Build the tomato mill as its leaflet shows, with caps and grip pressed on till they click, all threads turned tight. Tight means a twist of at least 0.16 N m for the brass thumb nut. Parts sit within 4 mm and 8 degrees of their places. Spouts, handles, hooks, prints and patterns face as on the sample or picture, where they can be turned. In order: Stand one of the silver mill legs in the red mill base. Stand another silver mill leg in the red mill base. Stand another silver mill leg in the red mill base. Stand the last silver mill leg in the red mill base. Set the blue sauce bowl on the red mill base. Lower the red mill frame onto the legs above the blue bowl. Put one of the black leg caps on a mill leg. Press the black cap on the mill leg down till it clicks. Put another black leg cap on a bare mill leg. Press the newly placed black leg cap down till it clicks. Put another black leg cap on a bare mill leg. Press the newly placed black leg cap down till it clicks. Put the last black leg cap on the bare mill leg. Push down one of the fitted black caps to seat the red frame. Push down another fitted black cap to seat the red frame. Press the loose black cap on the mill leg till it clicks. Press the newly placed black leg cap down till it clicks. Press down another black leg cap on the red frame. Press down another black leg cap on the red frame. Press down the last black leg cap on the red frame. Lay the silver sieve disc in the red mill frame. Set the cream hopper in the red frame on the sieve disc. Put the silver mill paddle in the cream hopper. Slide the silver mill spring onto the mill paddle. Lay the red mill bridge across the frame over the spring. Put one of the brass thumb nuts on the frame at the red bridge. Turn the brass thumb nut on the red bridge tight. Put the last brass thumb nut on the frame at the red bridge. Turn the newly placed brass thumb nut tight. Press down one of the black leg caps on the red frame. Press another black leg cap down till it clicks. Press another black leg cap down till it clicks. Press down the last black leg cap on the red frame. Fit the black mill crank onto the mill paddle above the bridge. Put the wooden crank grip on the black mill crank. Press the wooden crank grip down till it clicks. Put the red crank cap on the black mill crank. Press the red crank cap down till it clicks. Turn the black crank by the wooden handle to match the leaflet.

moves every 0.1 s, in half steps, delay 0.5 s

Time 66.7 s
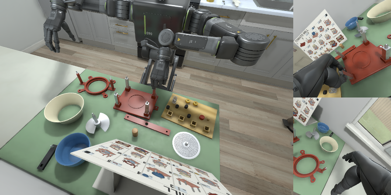C550 R402583402500600500468500405096t515488623i521606624m504606625r487607622l472604602e386562495 L512616366500600501529499596002t515467624i516444625m506455562r490457556l478458551e594560361

hold
hold
L503516502t504468486i506530484m500500501
L503520502t505464482i507534480
Lt505463481i507535479
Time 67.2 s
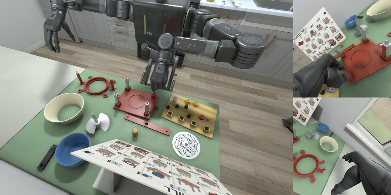C550 R402583402500600500468500405096t515488623i521606624m504606625r487607622l472604602e386562495 L513620366500600500529500596002t515467624i516444625m506455562r490457556l478458551e594563360

Lt505463482i508536478
hold
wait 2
L502508501
L502502501
L502498501
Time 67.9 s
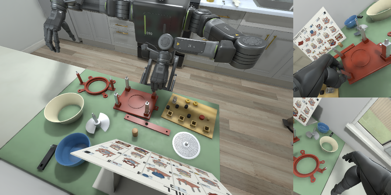C550 R402583402500600500468500405096t515488623i521606624m504606625r487607622l472604602e386562495 L513621366500600500529500596001t515466624i516445625m506455563r490457556l478458551e594564360

L502494501
L502494501
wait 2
Lt502480493i504520492
Lt500501500i500501500
Li500499500
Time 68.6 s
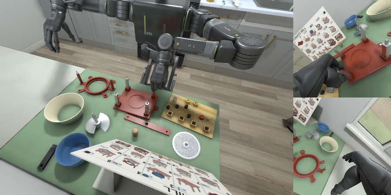C550 R402583402500600500468500405096t515488623i521606624m504606625r487607622l472604602e386563495 L513620366500600501529499596002t515467624i516445625m506455563r490457556l478458551e593563360

Lt500501500i500499500
Lt500501499i500499499
Lt501502499i500498499
Lt500508500i499490499m500500502r500502503l500501503
Li499487500m500499504r500503504
Lt500505501i499491501m500501505r500502507l501502506
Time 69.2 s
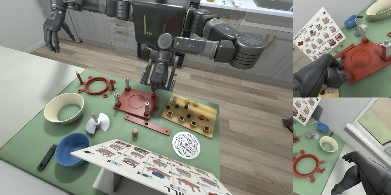C550 R402583402500600500468500405096t515488623i521606624m504606625r487607622l472604602e386563495 L512620366500600501529499596005t515469624i516442626m506455563r490457556l478458551e593563360

Lm500503506l500501504
L502492501m500502506r500500504l500500503
L502482501t500499500m500501506r500500502l500500502
L502468501r500500502
L502454501m500499502r500500502e501470503
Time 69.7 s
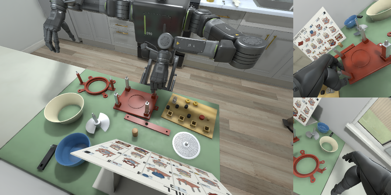C550 R402583402500600500468500405096t515488623i521606624m504606625r487607622l472604602e386563495 L512620366500600501529499596017t515476624i515432625m506455566r490459559l478459553e593563360

L502450501l501500501e502464504
L503456502
L503472502
L503486499l500501501
hold
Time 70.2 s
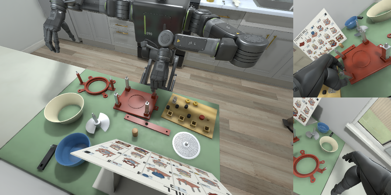C550 R402583402500600500468500405096t515488623i521606624m504606625r487607622l472604602e386563495 L512616366500600501529499596017t515476624i515430626m506458574r490460565l478460558e593561360

hold
hold
hold
Rt500497499i500504498m500502499
Rt499489495i500513494m500508496r500505498l500502499
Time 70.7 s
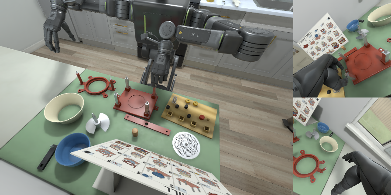C550 R402583402500600500468500405096t515488623i521606624m504606625r487607622l472604602e386562495 L512609366500600501529499596017t515476624i515430626m507457574r490460566l479461559e594556361

Rt498482489i500519488m500515490r500509495l499507495
Rt503480485i500520486m500516488r500518488l498515488
Rt503485488i500514488m500516488r500519486l498517485
Rt501492492i500508492m500511491
Rt498497497r500508493
Rl499504495
hold
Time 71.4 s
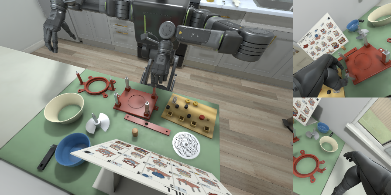C550 R402583402500600500468500405096t514475616i521619617m504617619r487613619l472608600e386562495 L512609366500600501529499596017t515476624i515430626m507457574r490460566l478461560e594556361

R503496502 L503496502
R503494502l500501499e499508497 Le499504497
Re498518492 Le499508495
Re497526486 L503496499e496514491
R503494499e496530484 Le496514491
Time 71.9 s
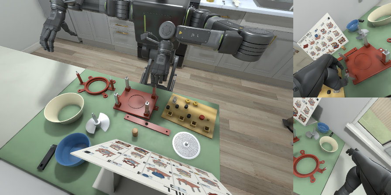C550 R402583402500600500468500405096t515464607i521630607m504630608r487631605l469624585e386562495 L512609366500600501529499596017t515476624i515430626m507457574r490460566l478461560e594556361

Re495534481 Le495518490
Re493538477 Le492522486
Re493542473 Le490526485
Re492544470 Le489526484
Re490544466 Le489526484
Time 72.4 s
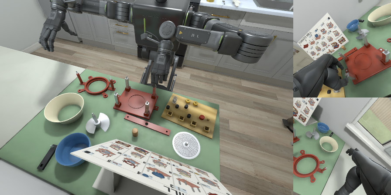C550 R402583402500600500468500405096t515464607i521630607m504630608r487631604l469625583e386565494 L512608366500600501529499596017t515476624i515430626m507457574r490460566l478461560e594557360

R503496502500500500500e491544464 Le489526484
Re490542462 Le488528486
Re492540463 Le488528486
Re491534464 L501498503e488524486
R502498501e492530467 L501500503e487522487
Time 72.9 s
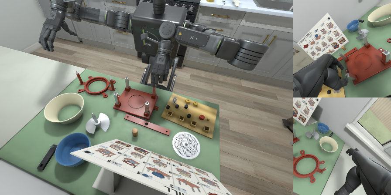C550 R402583402500600500468500405096t515464607i521630607m504630608r487631604l469625583e384574488 L512608366500600501529499596017t515476624i515430626m507457574r490460566l478461560e592563357

Re494526471 L502500501e490520489
R502500501e494522475 Le491520492
Re496516484
R503500499
R503500502
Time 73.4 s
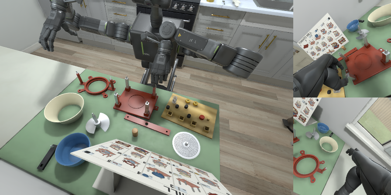C550 R402583402500600500468500405096t515464607i521630607m504630608r487631604l469625583e382584479 L512608366500600501529499596017t515476624i515430626m507457574r490460566l478461560e590569353

hold
hold
hold
hold
R507504485t500503503i500496503m500497503r500496503l501497504 L515496498e522492511
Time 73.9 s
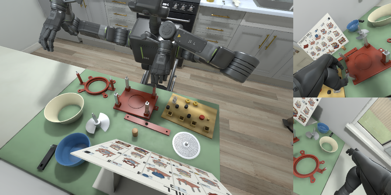C550 R402583402500600500468500405096t515464607i521630607m504630608r487631604l469625583e381588474 L512608366500600501529499596017t515476624i515430626m507457574r490460566l478461560e588573351

R512508468t500505505i500495505m500491508r500495505l502496505 L531490491e547482523
R523516439i500495504m500493506r500495504l502496505 L556480480e586476543
R530522415t500504503i500495504m500495504r500495504l502495505 L577472474e602496547
R536528398t501503502i500494504m500497502r500494504l501496505 L593466470e613522549
R537532392 L600464466500502500500e606538552
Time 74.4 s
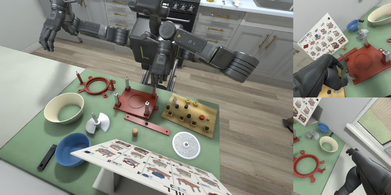C550 R402583402500600500468500405096t515464607i521630607m504630608r487631604l469625583e381588474 L512608366500600501529499596017t515476624i515430626m507457574r490460566l478461560e588573351

R538532390t500503502m500498502 L603462464e602542559
R536532389t500503502i500499501 L605462465498502499500e597546563
R536530389t500502501 L605462465e581544563
R536534389t500508504i500495503m500496501 L606462463500502500500e571544564
R537532392t499500500i500499500m500499500 L602462463500502500500
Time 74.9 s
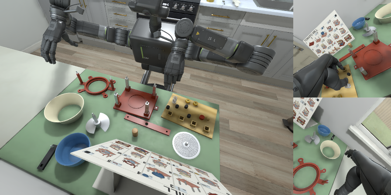C550 R407588384500600501468501405096t515470612i521621614m504622615r487622611l471618591e381585464 L528603360500600501529499596017t515476624i515430626m507457574r490460566l478461560e607571360

R535532391t500499500i500501500m500501500 L601462465
R535532388 L602462466498502499500
R535534388e543498409 L602462466
R535532391e547500414 L597464467498502499500
R535530391e555500412 L587466471
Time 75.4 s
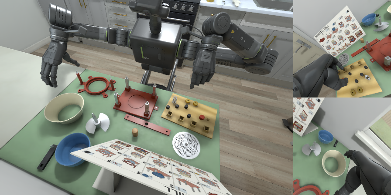C550 R416597357500600501468501405096t515476616i521618616m504619617r487621612l472616594e384581443 L553594351500600501530499595017t515476624i515430626m507457574r490460566l478461560e629582375

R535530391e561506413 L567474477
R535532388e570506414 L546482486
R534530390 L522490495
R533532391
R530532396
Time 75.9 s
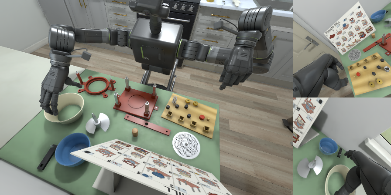C550 R425605330500600501468501405096t515474615i521620616m504621617r487621612l472616593e393580421 L577586342500600500532500595017t515476624i515430626m507457574r490460566l478461560e639589387

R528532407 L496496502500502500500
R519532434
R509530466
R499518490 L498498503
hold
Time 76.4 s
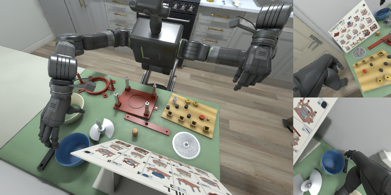C550 R433613302500600501468501405096t515474615i521620616m504621617r487621612l472616593e411582400 L586583339500600500532500595017t515476624i515430626m507457574r490460566l478461560e640591390

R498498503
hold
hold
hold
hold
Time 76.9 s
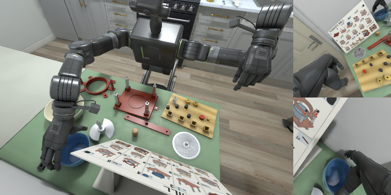C550 R437621291500600500468500405096t515474615i521620616m504621617r487621612l472616593e425586390 L585583339500600500533500594017t515476624i515430626m507457574r490460566l478461560e640590390

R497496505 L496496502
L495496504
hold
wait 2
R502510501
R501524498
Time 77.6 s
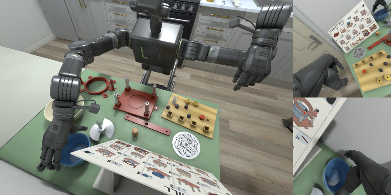C550 R437621291500600500468500405096t515474615i521620616m504621617r487621612l472616593e425586390 L585583339500600500533500594017t515476624i515430626m507457574r490460566l478461560e640591390

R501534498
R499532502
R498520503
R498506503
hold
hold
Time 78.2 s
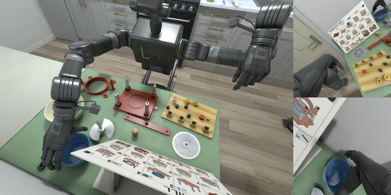C550 R437623291500600500468500405096t515474615i521620616m504621617r487621612l472616593e424587390 L585583339500600500533500594017t515476624i515430626m507457574r490460566l478461560e640590390

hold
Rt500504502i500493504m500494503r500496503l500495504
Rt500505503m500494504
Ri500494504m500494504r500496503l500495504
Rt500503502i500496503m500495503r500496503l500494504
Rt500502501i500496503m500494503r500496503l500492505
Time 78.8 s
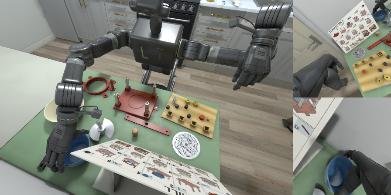C550 R437627290500600500468500405096t515474615i521620616m504621617r487621612l472616593e424589390 L585583339500600500533500594017t515476624i515430626m507457574r490460566l478461560e640590390

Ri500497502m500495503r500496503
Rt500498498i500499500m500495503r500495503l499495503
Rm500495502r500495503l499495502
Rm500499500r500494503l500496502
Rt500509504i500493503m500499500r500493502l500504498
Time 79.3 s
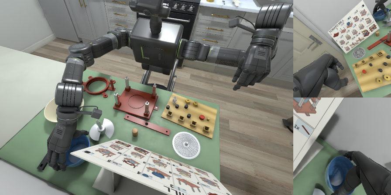C550 R437627290500600500468500405096t515478618i521613620m504613622r488615617l473605601e424589390 L585583339500600500533500594017t515476624i515430626m507457574r490460566l478461560e640590390

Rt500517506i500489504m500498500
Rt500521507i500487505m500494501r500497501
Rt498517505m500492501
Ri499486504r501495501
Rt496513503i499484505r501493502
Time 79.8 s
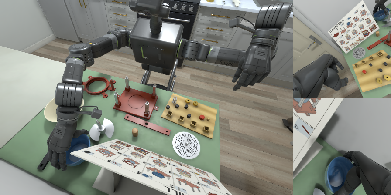C550 R437627290500600500468500405096t516476616i521612621m504608624r488608621l472596606e424589390 L585583339500600500533500594017t515476624i515430626m507457574r490460566l478461560e640590390

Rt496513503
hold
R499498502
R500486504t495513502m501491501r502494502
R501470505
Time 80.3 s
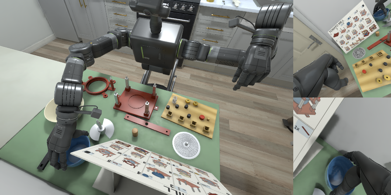C550 R437627290500600500468500405096t517482620i521611622m504610624r487609621l472602604e424589390 L585583339500600500533500594017t515476624i515430626m507457574r490460566l478461560e640590390

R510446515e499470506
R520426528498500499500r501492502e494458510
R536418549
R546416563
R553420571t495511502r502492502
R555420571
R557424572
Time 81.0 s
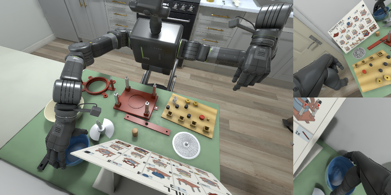C550 R438623291500600500468500405096t516482620i522611622m504609624r487609621l472602604e424587390 L585583339500600500533500594017t515476624i515430626m507457574r490460566l478461560e640591389

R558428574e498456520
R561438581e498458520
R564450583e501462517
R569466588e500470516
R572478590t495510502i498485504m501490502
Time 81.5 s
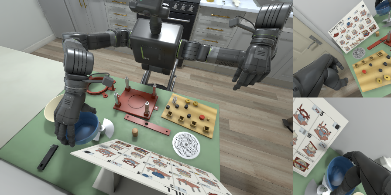C550 R448604305500600500467500405096t516482620i522611622m504609624r487609621l472602604e419577396 L585583339500600500533500594017t515476624i515430626m507457574r490460566l478461560e640591389

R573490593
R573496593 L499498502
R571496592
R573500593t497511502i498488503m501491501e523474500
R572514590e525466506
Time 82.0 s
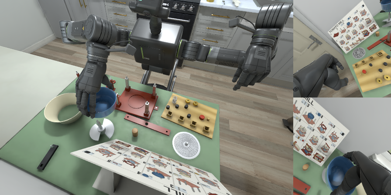C550 R464591323500600499467500405096t516482620i522611622m504609624r487609621l472602604e418567401 L585583339500600500533500594017t515476624i515430626m507457574r490460566l478461560e640591389

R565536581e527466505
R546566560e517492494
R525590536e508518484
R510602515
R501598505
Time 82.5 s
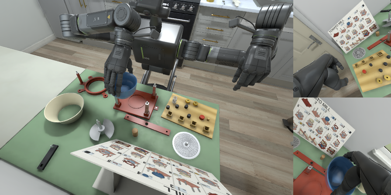C550 R481590345500600499467500405096t515481620i522609622m504608624r488608621l472602604e420562402 L585583339500600500533500594017t515476624i515430626m507457574r490460566l478461560e640591389

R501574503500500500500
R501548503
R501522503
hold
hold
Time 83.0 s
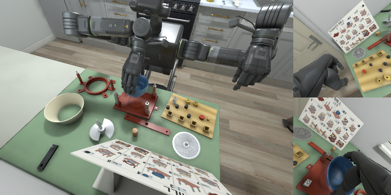C550 R491607357500600500467500405096t516481619i521609622m504608624r488608621l472602604e422562400 L585583339500600500533500594017t515476624i515430626m507457574r490460566l478461560e640590389

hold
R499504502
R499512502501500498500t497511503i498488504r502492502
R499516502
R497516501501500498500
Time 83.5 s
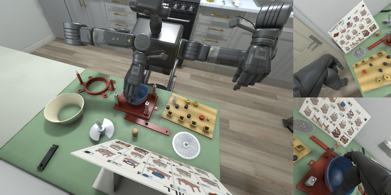C550 R492619358500600500467500405096t516481619i521609622m504608624r488608621l472602604e422568397 L585583339500600500533500594017t515476624i515430626m507457574r490460566l478461560e640590389

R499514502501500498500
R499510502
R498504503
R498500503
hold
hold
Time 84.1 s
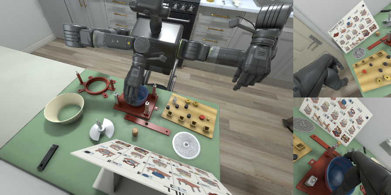C550 R492622357501600501467501405096t516480619i521609622m504608624r488607621l472602604e421570397 L585583339500600500533500594017t515476624i515430626m507457574r490460566l478461560e640590389

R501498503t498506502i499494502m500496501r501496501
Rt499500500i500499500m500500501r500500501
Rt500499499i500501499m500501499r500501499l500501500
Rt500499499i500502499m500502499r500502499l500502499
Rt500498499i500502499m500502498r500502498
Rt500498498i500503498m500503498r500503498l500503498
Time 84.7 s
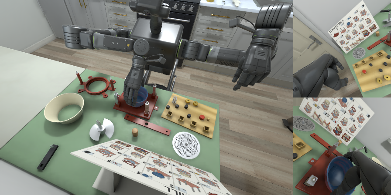C550 R492624357502600501467502405096t516480620i521609622m504608624r488607621l472602604e421571396 L585583339500600500533500594017t515476624i515430626m507457574r490460566l478461560e640590389

Rt499494496i500508494m500509493r500508494l500509493
Rm500509494r500509494l500514489
Rt498498498i499506496r500509494
Rt499500499
R499490502t500501500l499504497
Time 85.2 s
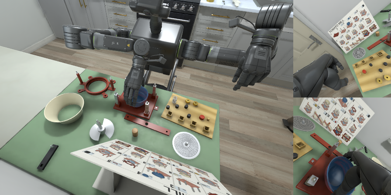C550 R492624357502600501467502405096t516477618i522612621m504611623r487610620l472603603e421571396 L585583339500600500533500594017t515476624i515430626m507457574r490460566l478461560e640590389

R499478502l499503498e501484505
R499468502
R499464502
R498470503
R498482503
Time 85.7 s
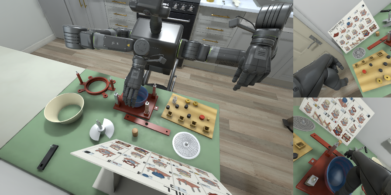C550 R492624357502600501467502405096t515473614i521620615m504620617r487621613l472615594e421571396 L585583339500600500533500594017t515476624i515430626m507457574r490460566l478461560e640590389

hold
hold
hold
hold
R499500502 L499498502
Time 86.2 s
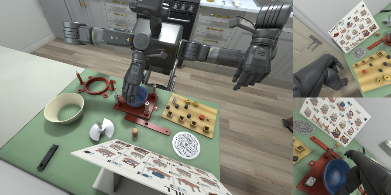C550 R492617357502600501467501405096t515473615i521620615m504620617r487621612l472616593e421567398 L585583339500600500533500594017t515476624i515430626m507457574r490460566l478461560e640591389

Le503496507
Le506490513
R499498502 L498498503e509486517
Re502488504 L498500503e509484520
R499502502e502488504 Le510482522
Re503484507 Le512476526
Re505480508 Le513472529
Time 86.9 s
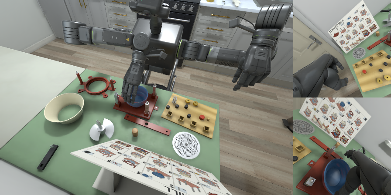C550 R492617357501600501467502405096t515473615i521620615m504620617r487621612l472616593e421567398 L585583339500600500533500594017t515476624i515430626m507457574r490460566l478461560e640591389

Re505474510 Le514468532
Re505474510 Le513464533
Re507472511 L499500502e514460534
Re508472510 Le514456534
Re510472511 Le513456533
